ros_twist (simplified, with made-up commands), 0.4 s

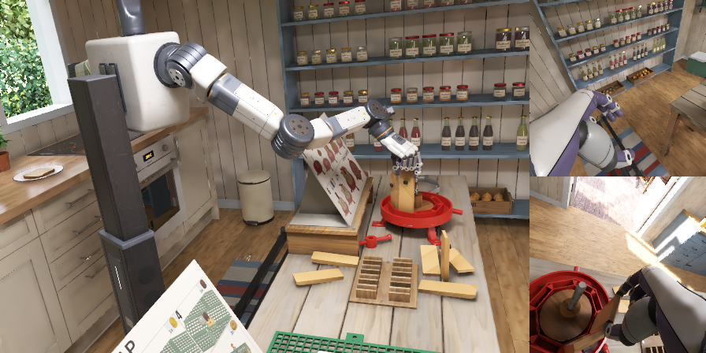R 571 -593 218, 14 1 -99, 6 -100 0, 27, tips 14 18 125, 15 74 125, 7 45 63, -11 43 56, -22 42 51. L 520 316 421, 20 -46 -86, -97 -20 -12, 53, tips 15 -13 124, 24 -81 126, 7 -81 125, -10 -40 66, -21 -39 60. Base. Camera -675 -1285 744, 64 69 -34, 71 -70 -11

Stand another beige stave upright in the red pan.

right_twist: {linear: {x: -0.016, y: -0.002, z: -0.010}, angular: {x: 0.00, y: 0.00, z: 0.00}}
right_gripper: {position: 0.012}
right_thumb: {thumb_x: 0.004, thumb_y: -0.002, thumb_z: -0.002}
right_index: {index_x: 0.000, index_y: 0.000, index_z: 0.000}
right_middle: {middle_x: 0.000, middle_y: 0.000, middle_z: 0.000}
right_ring: {ring_x: 0.000, ring_y: 0.000, ring_z: 0.000}
right_little: {little_x: 0.000, little_y: 0.000, little_z: 0.000}
left_twist: {linear: {x: 0.000, y: 0.000, z: 0.000}, angular: {x: 0.00, y: 0.00, z: 0.00}}
left_gripper: {position: 0.053}
left_thumb: {thumb_x: 0.000, thumb_y: 0.000, thumb_z: 0.000}
left_index: {index_x: 0.000, index_y: 0.000, index_z: 0.000}
left_middle: {middle_x: 0.000, middle_y: 0.000, middle_z: 0.000}
left_ring: {ring_x: 0.000, ring_y: 0.000, ring_z: 0.000}
left_little: {little_x: 0.000, little_y: 0.000, little_z: 0.000}
cmd_vel: {linear: {x: 0.000, y: 0.000}, angular: {z: 0.000}}
